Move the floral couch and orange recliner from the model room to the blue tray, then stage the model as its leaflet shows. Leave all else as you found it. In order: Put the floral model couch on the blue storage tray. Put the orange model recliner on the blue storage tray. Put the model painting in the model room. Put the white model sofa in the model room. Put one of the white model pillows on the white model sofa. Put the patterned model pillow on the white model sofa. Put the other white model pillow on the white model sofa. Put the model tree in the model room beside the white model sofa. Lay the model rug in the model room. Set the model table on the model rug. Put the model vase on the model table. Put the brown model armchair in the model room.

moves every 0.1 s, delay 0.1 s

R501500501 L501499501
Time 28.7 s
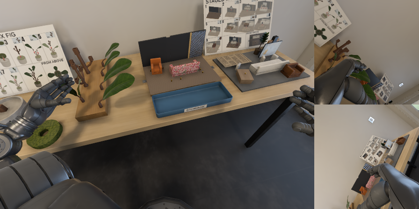C550 R565557291422491562562508578096t515488623i521606624m504606625r487607622l472604602e587623194 L421570330591488540540504409096t515512623i521394624m504394625r487393622l472396602e414620229 E532542

R501498500 L501497500
R501493500e505490495 L501493500e499494500
R500485499e507480491 L500486500e499488499
R500478499e507470488 L500479500501500500500e499481499
R500474499501500500500e506467490 L500474499e497477499
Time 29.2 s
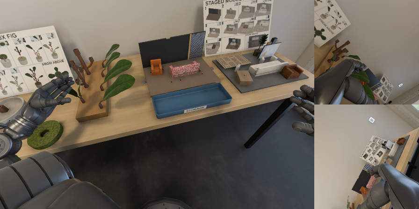C549 R566557292422491562562508578096t515488623i521606624m504606625r487607622l472604602e590620193 L422570332591487539540504408096t515512623i521394624m504394625r487393622l472396602e414620231 E532542

R501470500e508466495 L501470500e493475499
R501472501500500500500e506468496 L501471501e493476500
R502474502e504469496 L501474501e495476500
R501477501e501471494 L501477501e498477499
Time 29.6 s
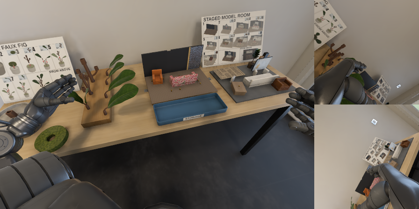C547 R569556296422490562562507578096t515488623i521606624m504606625r487607622l472604602e595620196 L425569336591487539540504408096t515512623i521394624m504394625r487393622l472396602e415622235 E532542

R501477501e501471494 L501476500e497477499
R501478501e501472494 L501477501e498477499
R502477501e501471495 L501476501e498476499
R501477501e501472495 L501476501e498476499
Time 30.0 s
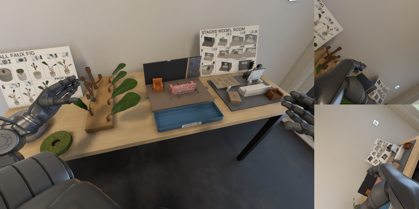C545 R572558301423490562562507578096t515488623i521606624m504606625r487607622l472604602e598617197 L427571341591487539540504408096t515512623i521394624m504394625r487393622l472396602e417623240 E532542

R501476501e502471495 L501475501e497476499
R501477501e502471495 L501476501e497476499
R502477501e502472495 L501477501e498476499
R502478501e501473495 L502477501499500500500e499477499
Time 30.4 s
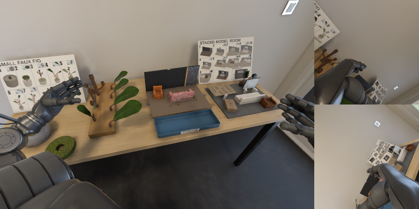C544 R574559304423490563562507578096t515488623i521606624m504606625r487607622l472604602e601617199 L429572344591487539540504408096t515512623i521394624m504394625r487393622l472396602e417624242 E532542

R502477501e502473496 L502477501e499477500
R501478501e502473496 L502477501e499477499
R501478501499500500500e503472496 L501477501e498476499
R501481501e502473494 L501479501e500477498
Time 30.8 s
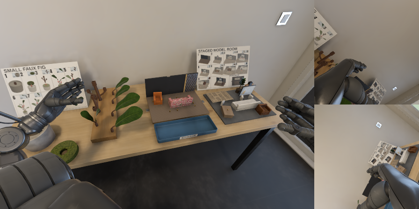C543 R575559305423490563562507578096t515488623i521606624m504606625r487607622l472604602e602617199 L431572346591487539539504408096t515512623i521394624m504394625r487393622l472396602e418626244 E532542

R502484501e501473492 L501483501e503478498
R501490501e501481492 L501490501e503485498
Re501490495
hold
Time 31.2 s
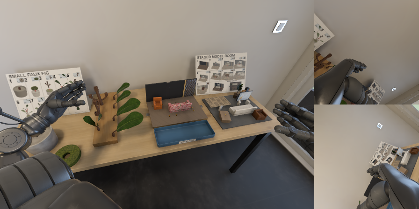C542 R576562307423491563562508578096t515488623i521606624m504606625r487607622l472604602e604616198 L432575347591487539540504408096t515512623i521394624m504394625r487393622l472396602e420626244 E532542

hold
hold
B504498505
B512495515
R503500502500500501500 B522491528
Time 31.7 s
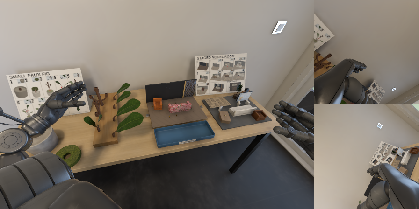C542 R576562307423491563562507578096t515488623i521606624m504606625r487607622l472604602e606616200 L432575347591487539540504408096t515512623i521394624m504394625r487393622l472396602e421626245 E532542

B532488540
B541484551
B549482561
B555480569
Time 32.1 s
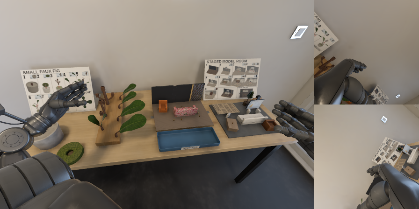C542 R577562308423491563562508578096t515488623i521606624m504606625r487607622l472604602e608616203 L432575348591487539539503408096t515512623i521394624m504394625r487393622l472396602e422626245 E532542

B560479575
B564477580
B566477582
B567477583
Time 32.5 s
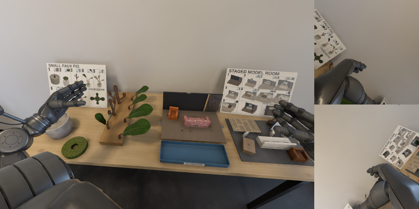C542 R576562307423490563562508578096t515488623i521606624m504606625r487607622l472604602e608616204 L432575347591487539540504408096t515512623i521394624m504394625r487393622l472396602e422626245 E532542

B565477581
B562478578
B558479573
B553481566
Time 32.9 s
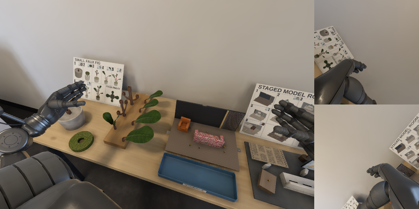C543 R576562307423490563562508578096t515488623i521606624m504606625r487607622l472604602e603616198 L431575347591487539540504408096t515512623i521394624m504394625r487393622l472396602e419626244 E532542

B545483556
B537486547
B527489535
L498499499500500500500 B517493522
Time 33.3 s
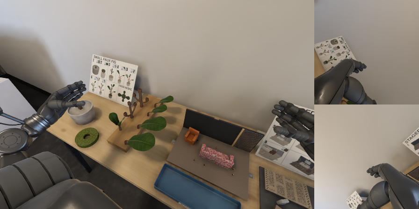C543 R575563307423490563562508578096t515488623i521606624m504606625r487607622l472604602e603616197 L431575347591487539540504408096t515512623i521394624m504394625r487393622l472396602e418626244 E532542

B508497510
L497499498
hold
hold
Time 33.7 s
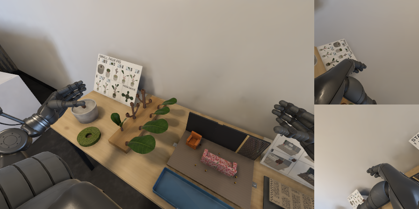C543 R575562306423490563562508578096t515488623i521606624m504606625r487607622l472604602e603616197 L431575347591488539540504408096t515512623i521394624m504394625r487393622l472396602e419626244 E532542

hold
hold
hold
hold
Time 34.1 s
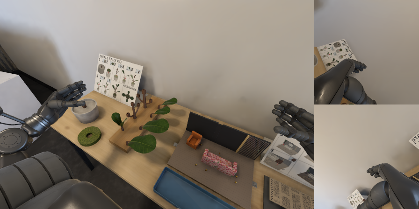C542 R576562307423491563562508578096t515488623i521606624m504606625r487607622l472604602e604616198 L432575347591487539540504408096t515512623i521394624m504394625r487393622l472396602e419626244 E532542

hold
hold
hold
hold
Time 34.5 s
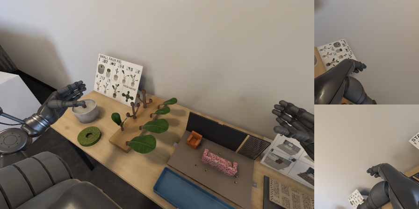C542 R576562307423491563562508578096t515488623i521606624m504606625r487607622l472604602e604616198 L432575347591487539540504408096t515512623i521394624m504394625r487393622l472396602e419626244 E532542

E493501
E472505
E439511
E405517
E379522
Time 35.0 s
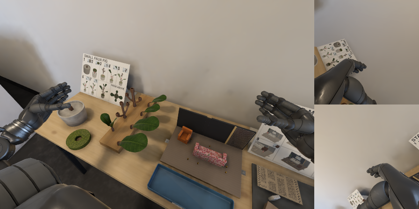C544 R564562317415491552551508586096t515488623i521606624m504606625r487607622l472604602e607616212 L416574337585487551552504414096t515512623i521394624m504394625r487393622l472396602e418626233 E524543

E369524
E377523
E402518
E438511
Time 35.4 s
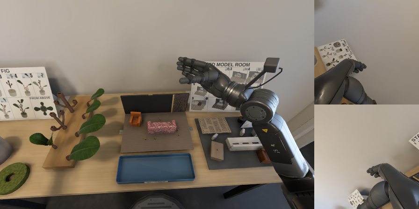C549 R512560338400490503502508600096t515488623i521606624m504606625r487607622l472604602e601614269 L373572282549487586587504451096t515512623i521394624m504394625r487393622l472396602e426624193 E495549

hold
hold
hold
hold
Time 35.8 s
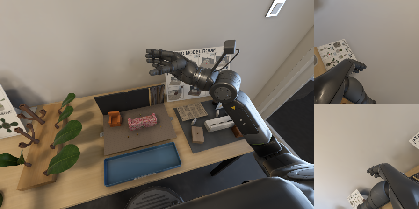C551 R495559339401490487486508599096t515488623i521606624m504606625r487607622l472604602e593613285 L366572262534487593594504466096t515512623i521394624m504394625r487393622l472396602e433623183 E486550

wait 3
Rr500499500
Ri501500500m501500500r500480501l501492504
Ri502500500m502500500r501448487l503463506
Ri502500500r502437457l507439486
Rr502458447l506447460
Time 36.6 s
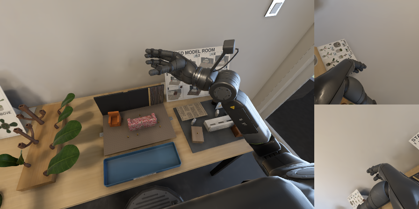C551 R495559339401490487486508599096t515488623i522605624m505606625r488568617l474579609e593613285 L366572262534487593594504466096t515512623i521394624m504394625r487393622l472396602e433623183 E486550

Rr502486461l505473456
Rr501499487l501496474
Rr500500498l500500491
Rt500502501i501494501m500497500r500500497l500501494
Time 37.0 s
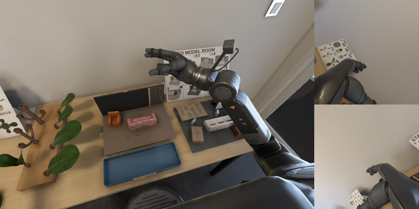C551 R495559339401490487486508599096t515488623i523606624m506606625r490540569l479539564e593613285 L366572262534487593594504466096t515512623i521394624m504394625r487393622l472396602e433623183 E486550

R499503502t500508501i501489501m500492500l500500496
R498506502t500511501i500486501m500488500
R498507502t500512501i500488500m500488500
Rt500512500i500489500m500488500
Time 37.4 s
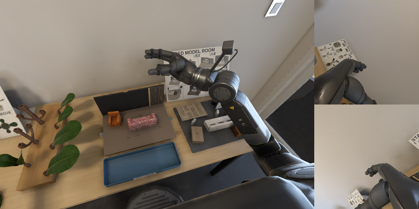C551 R494560339401490487486508599082t515497624i524592626m506596625r490540566l479539560e593614284 L366572262534487593594504466096t515512623i521394624m504394625r487393622l472396602e433623183 E486550

Rt500512500i500489500m500488500
Rt500512500i500488500m501488500
Rt500512500i500488500m501488500
Rt500511500i500488500m500488500
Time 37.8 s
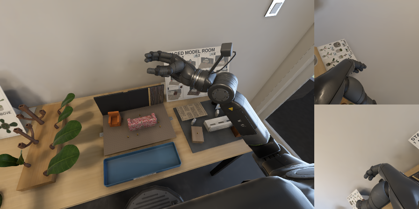C551 R494561339401490487486508599053t515511625i524578626m506581625r490540566l479539560e593614284 L366572262534487593594504466096t515512623i521394624m504394625r487393622l472396602e433623183 E486550

Rt500510500i500494500m500488500
R500499502t500509500i500495500m500495500
Rt500503500m500495500
Rt500504500m500498500
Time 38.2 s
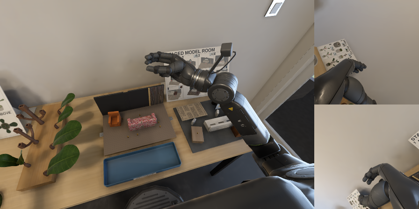C551 R494561339401490487486508599032t515522625i524569626m506570625r490540566l479539560e593614284 L366572262534487593594504466096t515512623i521394624m504394625r487393622l472396602e433623183 E486550

R500500502t500503499i500497499m500497499
Rt501510498i499495499m500495499r500500498l500501498
Rt500501500i500501500m499500500r500501500l501500500
Rm500501501l501500500
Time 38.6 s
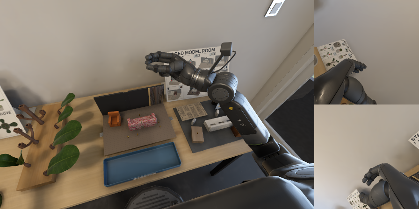C551 R494561340401490487486508599020t516530623i523564625m506565625r490540565l479539559e593613284 L366572262534487593594504466096t515512623i521394624m504394625r487393622l472396602e433623183 E486550

R499498500498499502500r500500501l500500501
R497495498494497506500i500501500
R495492496489495511500e497502500
R494488495485492516500e497501501
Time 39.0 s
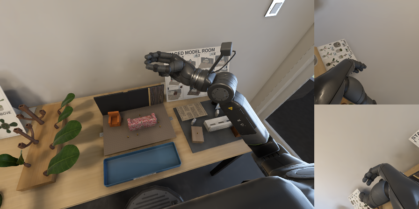C551 R494560339402488486484510598025t515527624i524568625m506567626r490540566l479539560e592614284 L366572262534487593594504466096t515512623i521394624m504394625r487393622l472396602e433623183 E486550

R494485494480490520500e497501501
R495481494475488524500e494503501
R496479495469485528500e492504501
R498477498464482531500e491505501
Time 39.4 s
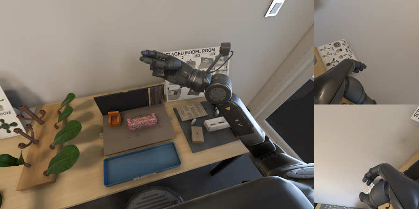C551 R492553336412456481465531589025t515527624i524567625m506567626r490540566l479539560e590615284 L366572262534487593594504466096t515512623i521394624m504394625r487393622l472396602e433623183 E486550

R501477502459480534500e490505502
R503479507454478537500e489506502
R505483513450476538500e488506501
R505489520446473540500e486506501
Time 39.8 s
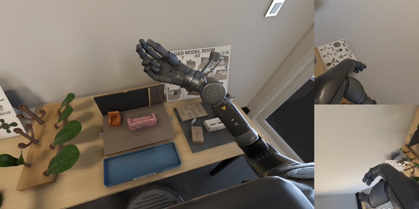C551 R493543337446416498428546551025t515527624i524567625m506567626r490540566l479539560e586617285 L366572262534487593594503466096t515512623i521394624m504394625r487393622l472396602e433623182 E486550

R505495526442471541500e485506501
R502506531439469542500e484507502
R498515532437469542500e484506502
R492526533434468543500e483506501
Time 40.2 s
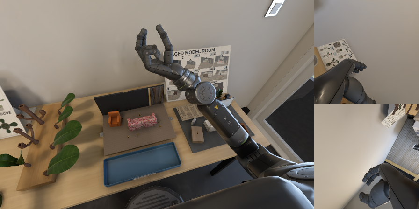C551 R496541347480413545402521498025t515527624i524567625m506567626r490540566l479539560e582619286 L366572262534487593594503466096t515512623i521394624m504394625r487393622l472396602e433623183 E486550

R485536531433468543500e483506501
R478545526433469543500e482506501
R471551519432470542500e483505502
R466554510432473540500e484504501
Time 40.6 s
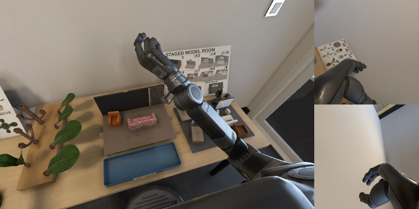C551 R490558361482479596423442473025t515527624i524567625m506567626r490540566l479539560e574621286 L366572262534487593594503466096t515512623i521394624m504394625r487393622l472396602e433623182 E486550

R463557502433476537500e485503502
R464560496434480532500e488502501
R468564491437485526500e492501501
R477569491440490518500e499499502
